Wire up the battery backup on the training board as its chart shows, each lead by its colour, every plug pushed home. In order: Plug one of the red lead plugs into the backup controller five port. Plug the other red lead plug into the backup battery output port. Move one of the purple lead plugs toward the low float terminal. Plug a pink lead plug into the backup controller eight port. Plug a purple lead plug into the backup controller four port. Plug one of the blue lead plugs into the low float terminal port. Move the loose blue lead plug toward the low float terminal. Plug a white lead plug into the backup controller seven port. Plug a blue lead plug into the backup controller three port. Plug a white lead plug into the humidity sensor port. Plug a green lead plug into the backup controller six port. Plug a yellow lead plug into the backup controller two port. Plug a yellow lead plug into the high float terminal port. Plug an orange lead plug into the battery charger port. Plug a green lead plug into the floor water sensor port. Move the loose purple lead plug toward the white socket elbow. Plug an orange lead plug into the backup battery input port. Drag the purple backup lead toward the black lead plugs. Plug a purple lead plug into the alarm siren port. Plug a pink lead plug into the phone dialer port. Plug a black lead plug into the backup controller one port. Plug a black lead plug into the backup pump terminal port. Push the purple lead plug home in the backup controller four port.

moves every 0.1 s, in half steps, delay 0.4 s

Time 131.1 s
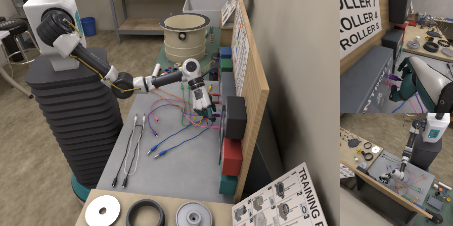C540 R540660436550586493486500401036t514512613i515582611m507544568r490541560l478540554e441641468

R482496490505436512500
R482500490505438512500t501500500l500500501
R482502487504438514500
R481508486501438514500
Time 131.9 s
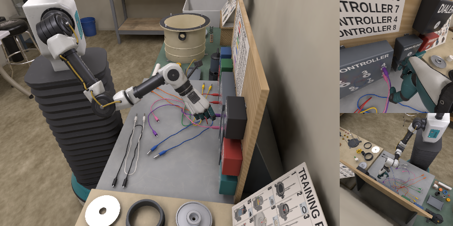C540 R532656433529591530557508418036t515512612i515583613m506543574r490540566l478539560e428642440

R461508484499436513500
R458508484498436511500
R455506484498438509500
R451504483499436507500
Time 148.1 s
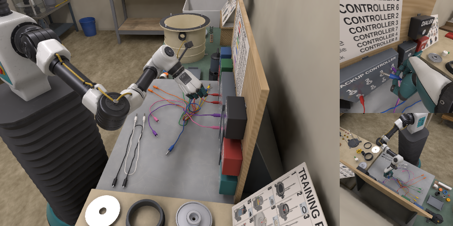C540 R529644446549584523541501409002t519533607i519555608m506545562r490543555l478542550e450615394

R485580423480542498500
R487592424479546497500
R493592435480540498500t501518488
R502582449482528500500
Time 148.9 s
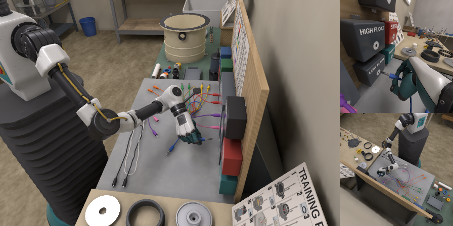C540 R525677411551583477490479403002t519533607i519555608m506545562r490543555l478542550e437635401

Rt500513492i504483489
Rt499509495i503487492m500500499r500501499l500501499
Rt499507495i502488493r500500499l500501500
hold
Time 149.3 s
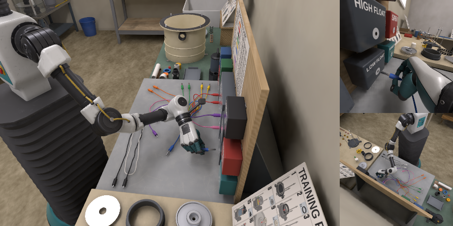C540 R528685407550581470486474405002t519533607i519555608m506545562r490543555l478542550e436640410

Rm500500501r500500501
hold
hold
hold
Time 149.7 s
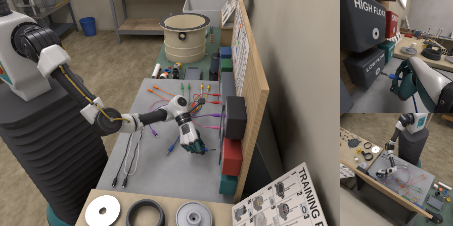C540 R527685407550581470486474405002t519533607i520555609m506545561r490544555l478542550e436640410

hold
hold
hold
hold
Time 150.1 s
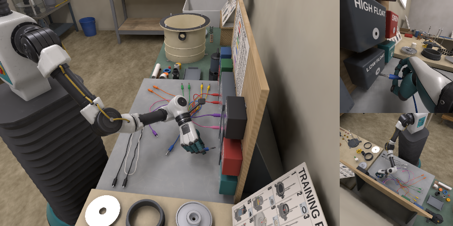C540 R528685407550581470486474405002t518533607i522555609m506545562r490544556l478543550e436640410

Rt501508495i499488492l501499500
R500498500500506497500
R503502497500514494500
R505504497497520492500
R505504497495522493500
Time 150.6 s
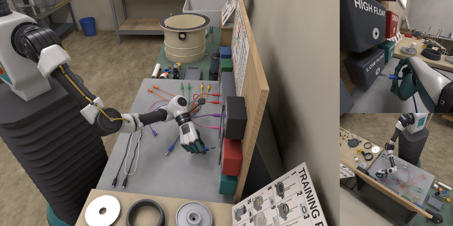C540 R528685407550581470486474405002t518533607i522555609m506545563r490544556l478543550e436640410

R505506497495522493500
R504502498497516495500
R506500500
R506496500
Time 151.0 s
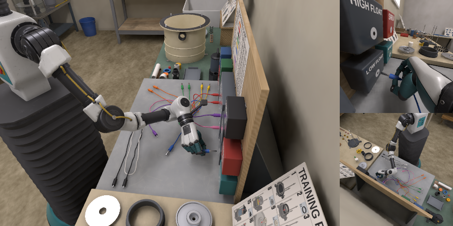C540 R529686406550579464475473407002t519533607i519555609m506545563r490544556l478542551e438641415

R506496500
R506494500
R497496500t501510494i502487491
Rt502511494i503486491
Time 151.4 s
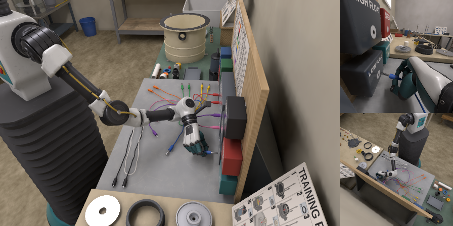C540 R530687405548577458466473410002t519533607i519555609m506545563r490544556l478542551e441641423

hold
hold
Ri503486491
hold
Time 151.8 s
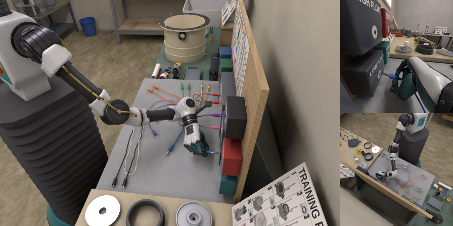C540 R530687405549577458466473410002t519533607i519555608m506545563r490544556l478542551e441641424

Rt500509494i503487492
R496496502t499508495i502489493
R493496502
R490496502
R490496502
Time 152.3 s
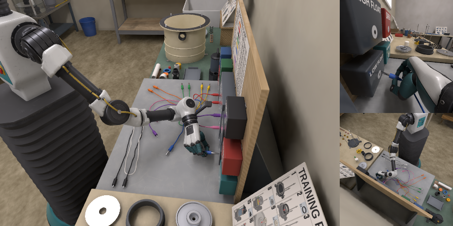C540 R530687405548577458466473410002t520533607i519555608m506545563r490544556l478542551e441641424

R493496502t501507496i499488492
R494496500
hold
hold
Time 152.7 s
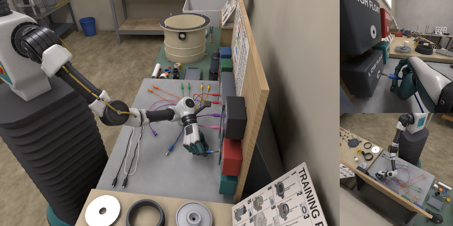C540 R529687405548577458466473410002t519533607i522555609m506545563r490544556l478542551e440641423

hold
hold
hold
R499496502
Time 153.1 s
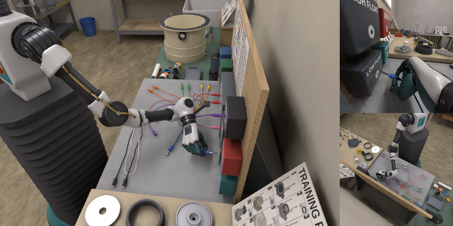C540 R529687405548577458466473410002t520533607i519555608m506545563r490544556l478542551e440641422

R500496506
R502498510
R502498513
R502496513
R503496508
R506496502
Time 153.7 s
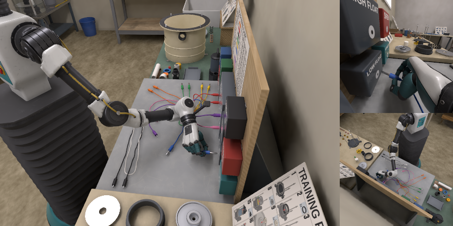C540 R529687406548577458466473410002t520533607i519555608m506545563r490544556l478542551e440641423

R506496500
R506496500
R506496500
R507496498
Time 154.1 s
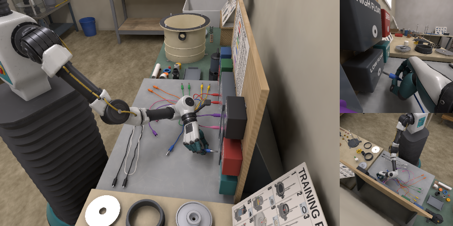C540 R530687408548577458466473410002t520533607i519555608m506545563r490544556l478542551e441641426

R508496499
R507496498
R497494500t499510494i503486491
Rt499511494
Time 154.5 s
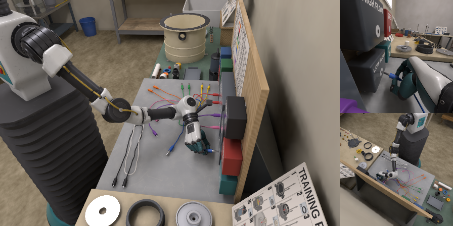C540 R532687408548577458466473410002t520533607i519555608m506545563r490544556l478542551e442641427

hold
hold
hold
hold
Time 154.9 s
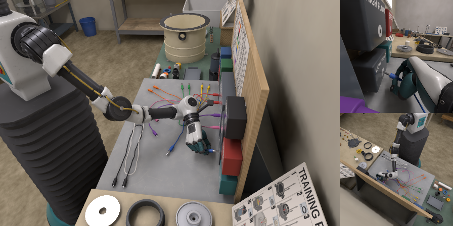C540 R532687408548577458466473410002t520533607i519555608m506545563r490544556l478542551e443640428

R497486492503494505500t499507496i502488493
R498478485505490512500
R503480487t500508495i502487492
R510488495502496504500t500511494i501485490
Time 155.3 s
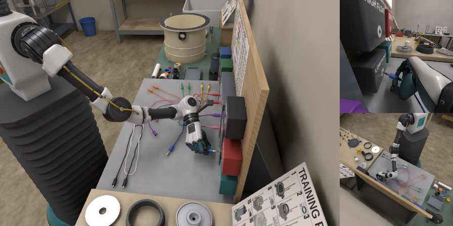C540 R532687408548577458466473410002t519533607i519555608m506545563r490544556l478542551e443640428

R513494501t501508495i500488492
R517494499t502510494i502486491
R520494499t503512493i502484489
R518494500t503514492i502482488
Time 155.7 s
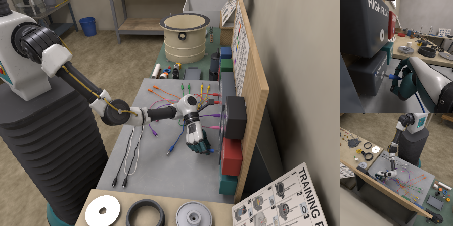C540 R533685405546580462472473408002t518533607i521555609m506545563r490544556l478542551e443640422

R521494500t503516490i503481486
R524494500t504518489i504480485
R528494498i505479485
R525496498
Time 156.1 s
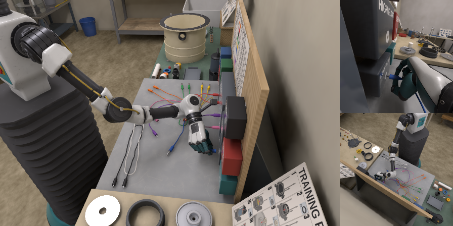C540 R535684405546581463472473408002t517533607i520555608m506545563r490544556l478542551e445638425

Rt505518489
Rt504518488
hold
hold
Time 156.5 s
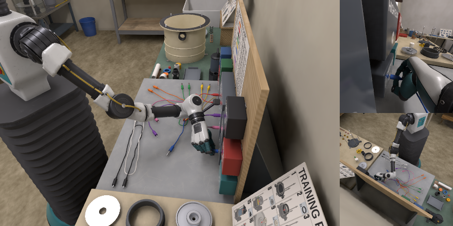C540 R538684405546581463472473408002t516533607i519555608m506545563r490544556l478542551e447637429

R504494501t502510495i502488494
R496496502t501500500i500499500
R493494502t500497501i499501500
R492494503t500495501i496503499
R487494502t500489499i498511498m500499503r500499502l500499501
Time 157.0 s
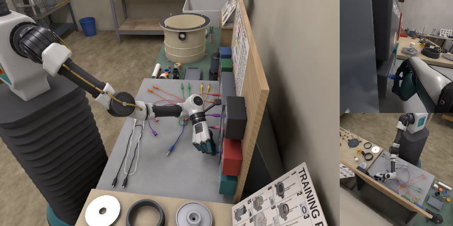C540 R539684405546581463472473408001t515534606i519556608m506545563r490544556l478542551e448637429

R485490502t499482503i496526499m500499506r500497506l500498505
R479476503500498500500t499485506i496525504r500499504l500499504
R473460506500494503500t500489505i498514505m500500506r500498506l501498504
R468448512502486510500i500502503m500500506r500499505l501499504
